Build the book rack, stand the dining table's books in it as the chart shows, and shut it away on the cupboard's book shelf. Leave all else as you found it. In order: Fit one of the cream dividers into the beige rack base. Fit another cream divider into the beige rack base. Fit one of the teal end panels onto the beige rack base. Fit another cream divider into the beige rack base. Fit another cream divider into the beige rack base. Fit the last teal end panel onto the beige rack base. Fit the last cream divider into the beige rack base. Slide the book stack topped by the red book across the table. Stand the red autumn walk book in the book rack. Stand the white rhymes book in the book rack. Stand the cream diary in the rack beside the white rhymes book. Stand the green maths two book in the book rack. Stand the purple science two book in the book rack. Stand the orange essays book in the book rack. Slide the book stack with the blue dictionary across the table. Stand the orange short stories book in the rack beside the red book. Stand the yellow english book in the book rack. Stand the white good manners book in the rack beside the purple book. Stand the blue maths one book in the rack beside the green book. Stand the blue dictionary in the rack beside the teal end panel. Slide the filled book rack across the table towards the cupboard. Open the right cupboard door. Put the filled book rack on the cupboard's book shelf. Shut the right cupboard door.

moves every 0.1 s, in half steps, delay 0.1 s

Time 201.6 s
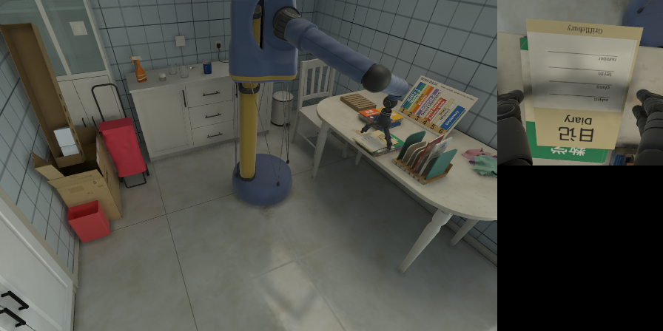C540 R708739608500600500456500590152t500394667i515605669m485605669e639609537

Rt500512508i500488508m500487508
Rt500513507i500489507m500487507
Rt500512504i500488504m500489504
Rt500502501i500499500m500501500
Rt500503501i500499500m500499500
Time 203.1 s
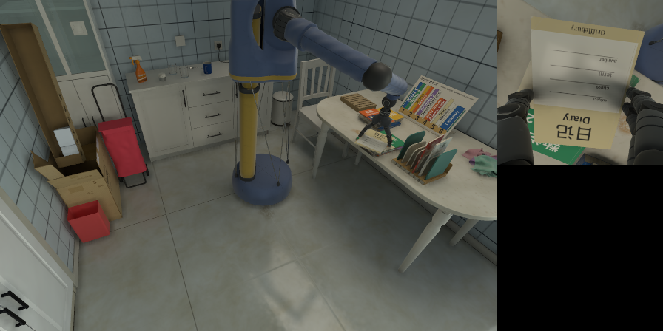C540 R706738608500600500421500561152t500406675i515591677m485590678e639606536

R490500501502460501500
R491500500500458500500
R492500502499458502500
R492500502499460502500
R492500502500460500500
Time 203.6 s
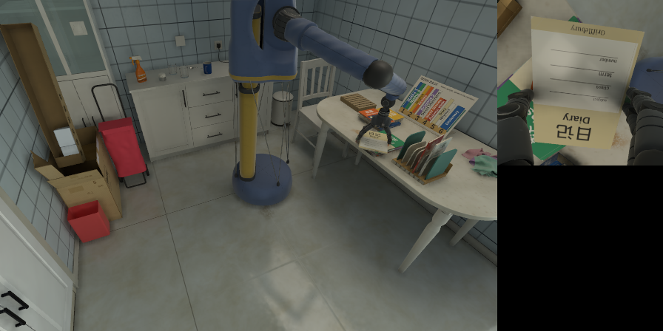C540 R704738607500600500405500530152t500407675i515591677m485590678e639604536

R491500500502460501500
R489500499501458503500e503494502
R490500501499458502500e505492503
R492500502499458502500m500497502e505494503
R492502502499460502500
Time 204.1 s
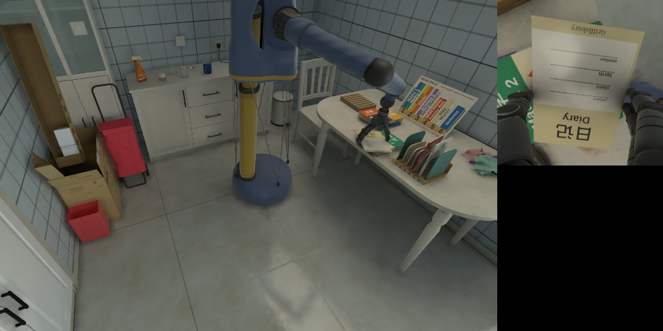C540 R703738607500600500400500495152t500407675i515591677m485590678e639602535

R492500502499460502500
R490500501499458502500
R491500500501458503500
R491500500501460503500
R491500500499460502500e507490504
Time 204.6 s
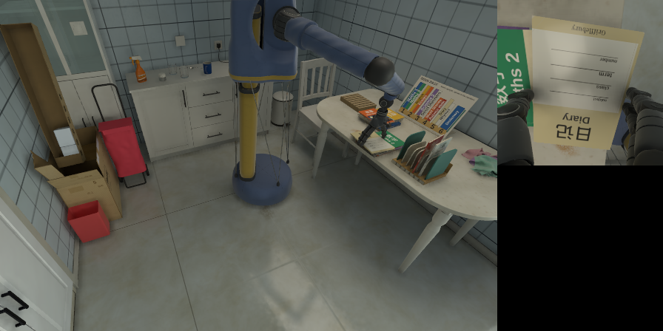C540 R701738607500600500407500464152t500407675i515591677m485590678e638600535

R490500501499458502500
R492500502499458502500
R490502501499460502500
R491500500499460502500
R491500500499458502500
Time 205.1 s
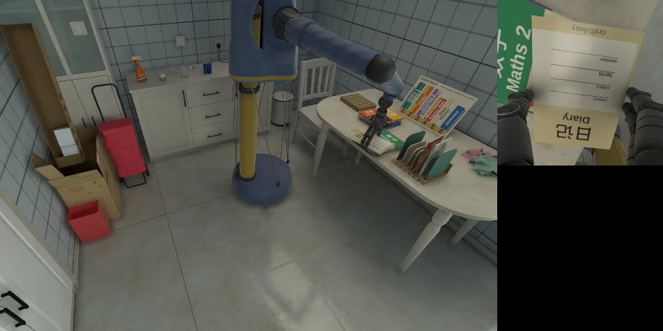C540 R700738606500600500428500431152t500407675i515591677m485590678e638598534

R493502501497458501500
R490502501497460501500
R490500501499460502500
R491500500499460502500t500509504i500492503m500498501e505492503
R491502500499464502500e507490504
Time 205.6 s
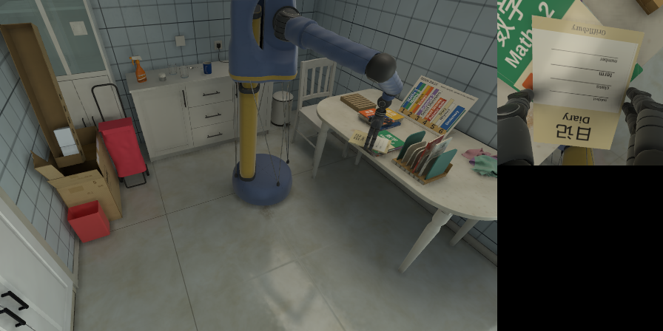C540 R698738606500600500456500410152t500407675i515591677m485590678e638596534

R493500501497468501500
R493500501497476501500
R494502503497482501500
hold
R495502502499494502500
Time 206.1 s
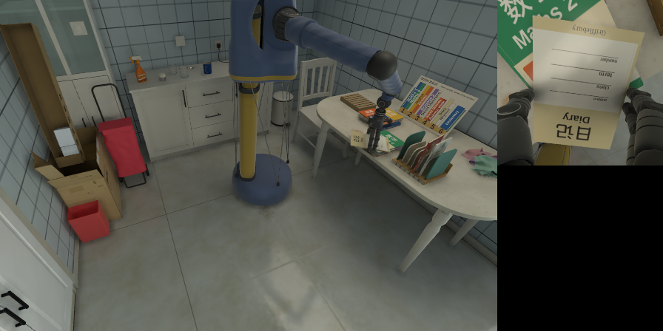C540 R697738605500600500479500402152t500407676i515591677m485591678e639594534

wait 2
Rt500507503i500493503
Rt500503501i500497501m500499500
Rt500499500i500501500m500501500
Rt500498499i500502499m500502499
Rt500498499i500503499m500503498
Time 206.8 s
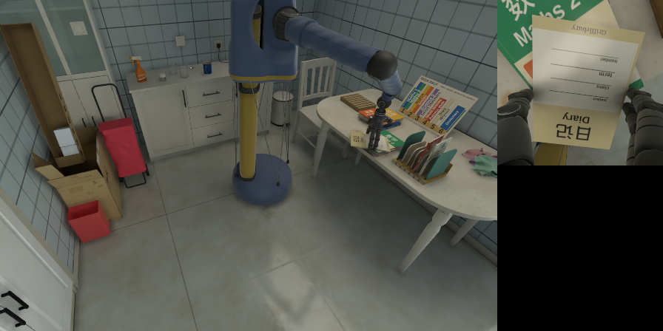C540 R697738605500600500481500402152t500405675i515592677m485591678e639594534

Rt500497498i500504498m500504497
Rt500491494i500510493m500510493
Rt500489493i500513491m500511493
Rt500493495i500509494
Ri500503498
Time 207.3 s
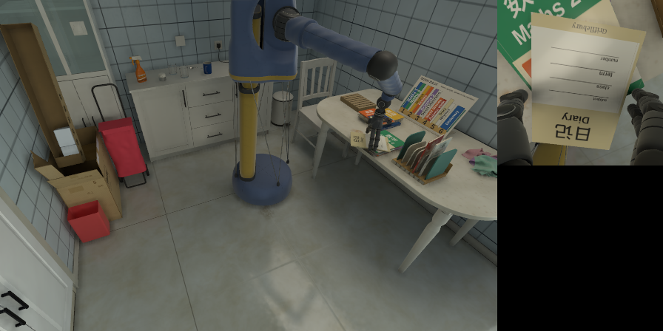C540 R697739605500600500481500402152t500396669i515602671m485600672e639594534

hold
hold
R498494503t500503502i500497502m500498502
R493466501501500498500t500511508i500489508m500489507
R486434497505502496500t500512508i500488508m500488508
R471434490511508488500t500513507i500487507m500487506
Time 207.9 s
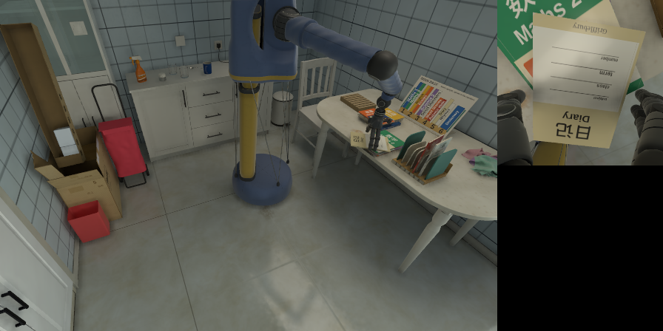C540 R696737605500600500482500402152t500397670i515602671m485601672e638593534

R459460488519512483500t500512503i500485503m500487503
R450480483525516480500i500487501m500488501
R448488482528516479500i500488500m500488500
R446490481529516477500i500488500m500489500
R447488484527516476500t500506500i500488500m500489500
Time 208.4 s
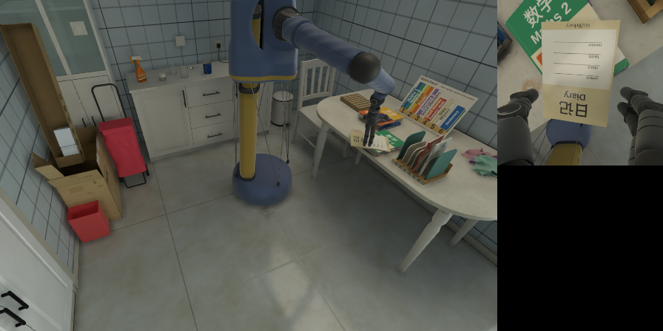C540 R688727602513598514473517405145t500414677i515581678m485581678e610591516

R445488483527518476500t500510500i500488500m500489500
R445490483527518476500t500511500i500488500m500489500
R444490482527516476500t500510500i500488500m500489500
R445490483527516476500t500509500i500488500m500488500
R445490483529516477500t500509500i500488500m500488500
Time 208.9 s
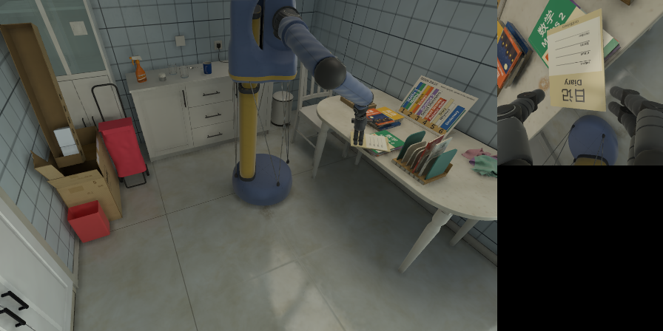C540 R674724598537587534466547418112t500427677i515560678m485562678e574592505

R446492481528516475500t500510500i500488500m500488500
R452492484524514477500t500510500i500488500m500488500
R459492488520512481500t500511500i500488500m500488500
R468494491517510487500t500510500i500488500m500488500
R478496494512508491500t500510500i500488500m500488500
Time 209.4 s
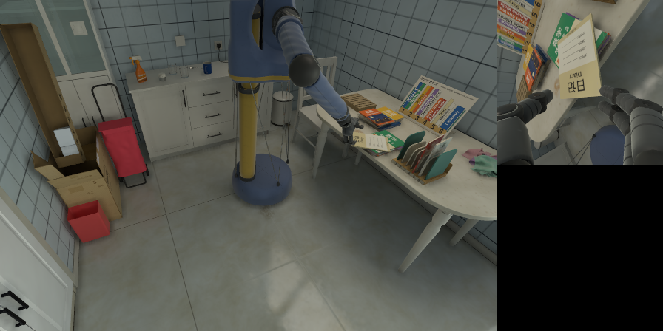C540 R662721594556569545467569436078t500442677i515542678m485543678e550588503

R486498497506504494500t500511500i500489500m500488500
R493498501503502495500t500511500i500495500m500494500
Rt500512500i500496500m500495500
Rt500512500m500497500
Rt500513500
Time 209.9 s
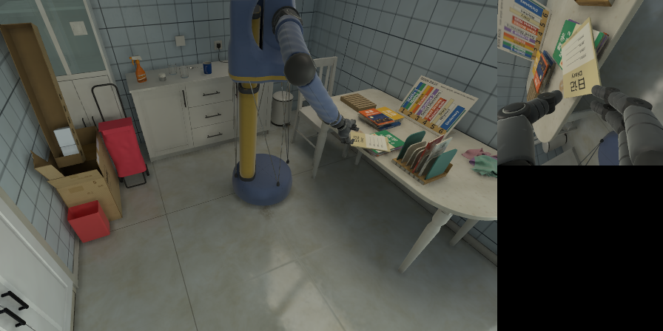C540 R659721593562563547468575441048t500459677i515529678m485530678e547588503

Rt500505499i500495499m500495499
Rt500503500i500499500m500499500
R494508503508506493500t500502500
R490520506518514485500
R484530507523518479500i500501500m500501500
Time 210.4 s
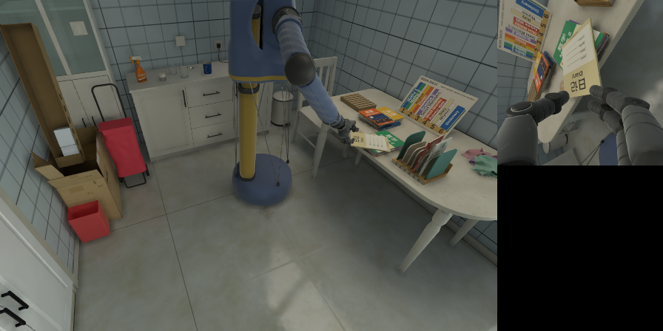C540 R659721593563561547468576444034t500470677i515526678m485526678e548588503

R485532506523520476500
R484532507523520476500e580564508
R484530507523520476500e588578515
R487530507523522476500e590594523
R486532508524522477500
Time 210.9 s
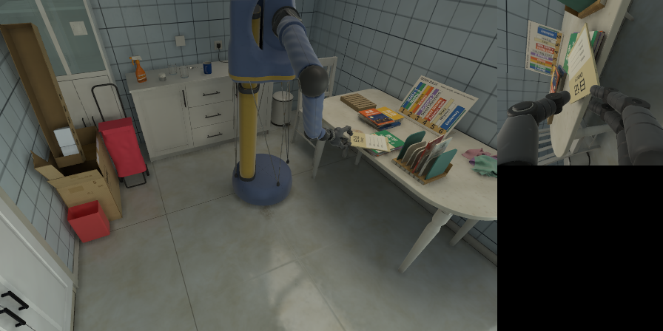C540 R656729594580538546476591466033t500471677i515527678m485527678e564601505

R490530510524522477500
R494528510524522477500
R505524512521518480500
R515522511514514483500
R521520512512512486500
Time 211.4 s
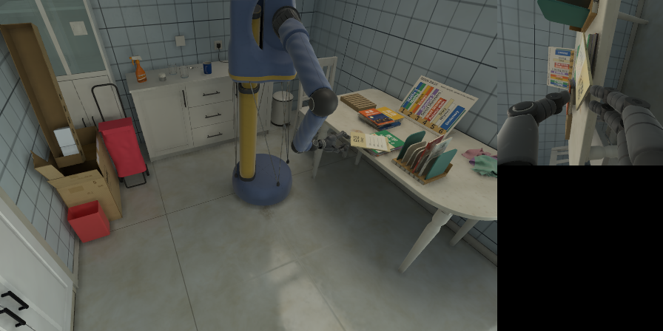C540 R655736595592514537490599489033t500471677i515527678m485527678e580629514

R523520513511512488500e504576534
R533518514510512490500e487566527
R544512516507508492500e485552522
R550504517505506496500e489532515
R550500517e491518508
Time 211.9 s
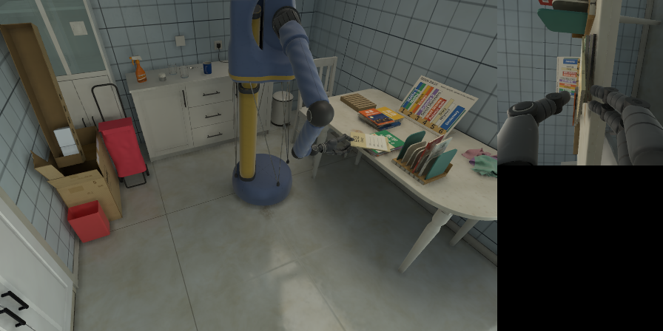C540 R664741598596501530499600499033t500471677i515527678m485527678e581646522

R535498511e494508503
R515498506e496502500
hold
Rt500502500i500499500m500498500
Rt500506500i500495500m500495500
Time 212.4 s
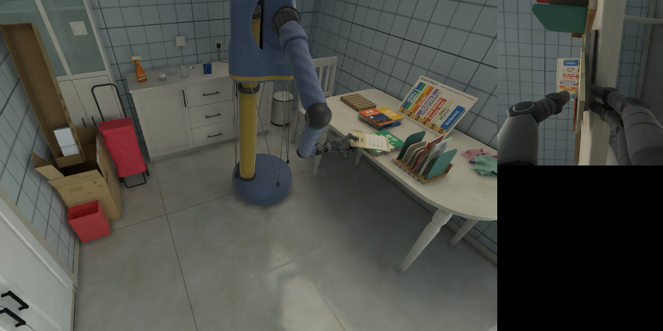C540 R671742601596500528500600500033t500471677i515527678m485527678e580648523

Rm500495500
Rt500506500i500495500m500495500
Rt500506500i500495500m500495500
Rt500506500i500495500m500495500
Rt500506500i500495500m500495500
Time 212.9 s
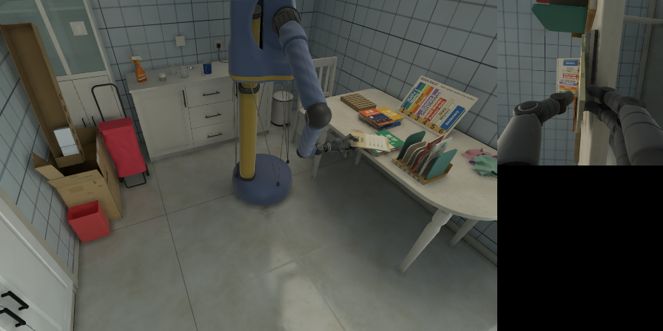C540 R671742601596501528499600500020t500478677i515521678m485521678e580648523

Rt500506500i500495500m500495500
R499496502t500506500i500495500m500495500
Rt500506500i500495500m500495500
Rt500501500i500499500m500499500
Rt500509496i500493497m500492497
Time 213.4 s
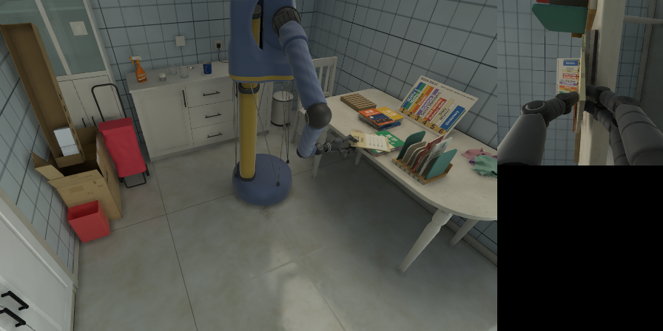C540 R671742601596501528499600500004t500488677i515514679m485514679e580648523

Rt500517491i500487494m500486494
Rt500521488i500483492m500482492
Rt500520489m500483492
Rt500520489i500483493m500482492
Rt500520490
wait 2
R503468499504500514500e474452469
R506438497509500528500e458402444
R509420496512500536500
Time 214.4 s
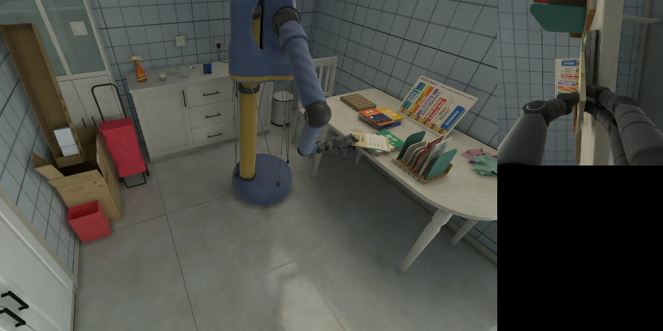C540 R672738600596506528493600502001t500490676i515513678m485513678e578645521

R512422500511498538500
R518422496511498538500
R522424494512498536500
R526426494512498536500
R532428493511498538500
